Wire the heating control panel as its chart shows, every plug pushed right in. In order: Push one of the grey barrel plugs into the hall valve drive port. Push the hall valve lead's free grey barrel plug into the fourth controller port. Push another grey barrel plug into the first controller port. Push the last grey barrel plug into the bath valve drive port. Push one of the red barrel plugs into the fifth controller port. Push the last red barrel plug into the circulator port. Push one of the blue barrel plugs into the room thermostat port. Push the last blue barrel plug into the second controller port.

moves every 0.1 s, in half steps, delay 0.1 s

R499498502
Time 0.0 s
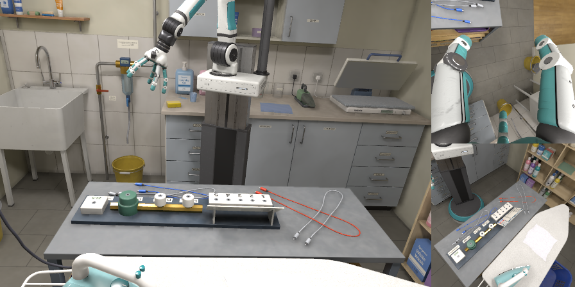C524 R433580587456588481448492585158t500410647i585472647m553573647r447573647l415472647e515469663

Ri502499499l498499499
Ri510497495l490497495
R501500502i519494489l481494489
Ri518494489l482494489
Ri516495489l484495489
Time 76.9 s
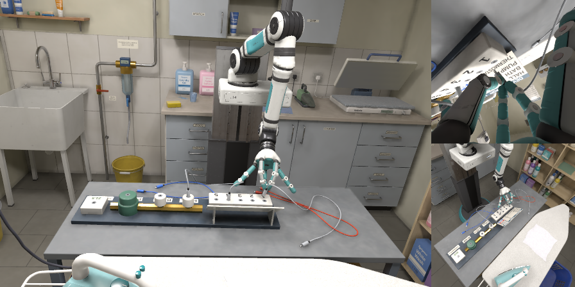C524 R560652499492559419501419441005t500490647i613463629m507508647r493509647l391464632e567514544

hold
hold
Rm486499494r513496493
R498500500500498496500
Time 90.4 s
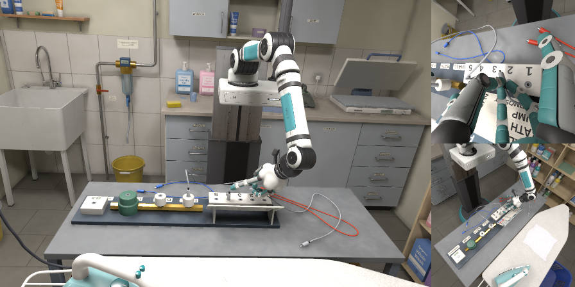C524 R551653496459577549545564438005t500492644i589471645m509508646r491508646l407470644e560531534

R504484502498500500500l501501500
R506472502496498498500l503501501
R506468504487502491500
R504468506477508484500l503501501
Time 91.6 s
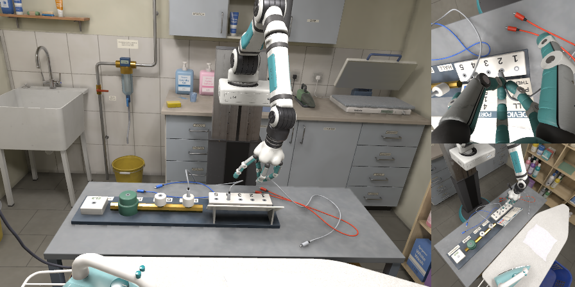C524 R554640497489599513542516411005t500492644i589471645m509508646r491508646l411471645e551497552

R503484508471516486500
R503484508469516488500
R505486508469516488500
R507488509469516488500
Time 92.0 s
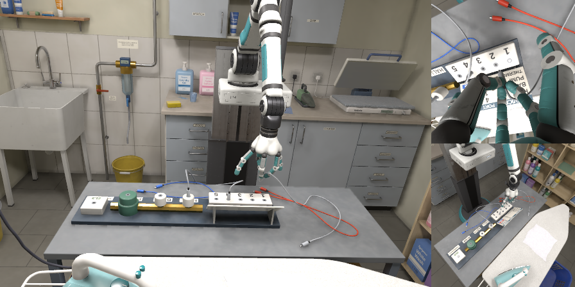C524 R556637497500600491531491405005t500492644i589471645m509508646r491508646l411471645e548489561

R511492509469516490500
R511498509469514492500
R512508507469514492500
R510516507467516492500
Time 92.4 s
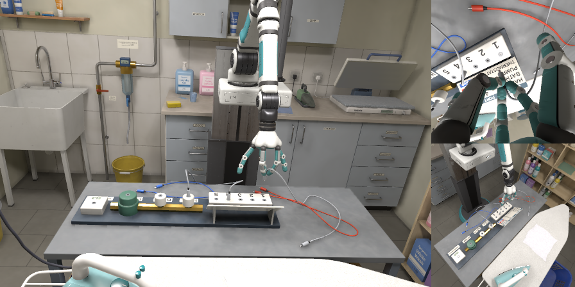C524 R558636498505594467518467407005t500492644i589471645m509508646r491508646l411471645e549486564

R507522509466516496500
R505524508466516498500
R503528508466514500500
R503532508468512502500
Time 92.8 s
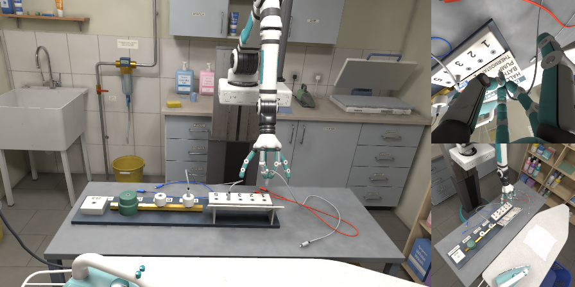C524 R560641499502583445506445417005t500492644i589471645m509508646r491508646l411471645e554492558

R501538508474508504500
R500540506482506505500
R496536504
R496528502
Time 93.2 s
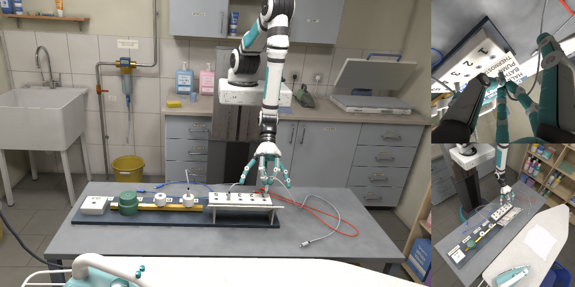C524 R561650500496573432503432427005t500492644i589471645m509508646r491508646l411471645e561503549

R496514502
hold
hold
hold
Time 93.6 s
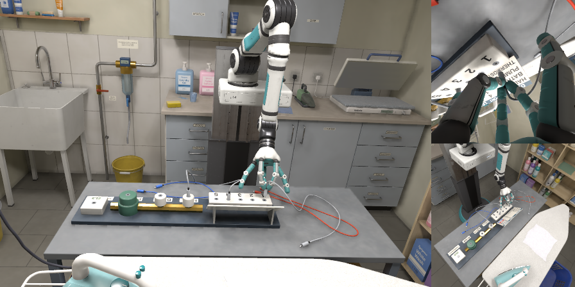C524 R560652499496573431503432427005t500492644i589471645m509508646r491508646l411471645e561505548

hold
hold
R498498502508498501500
R498500500518498501500
R498504500520498499500
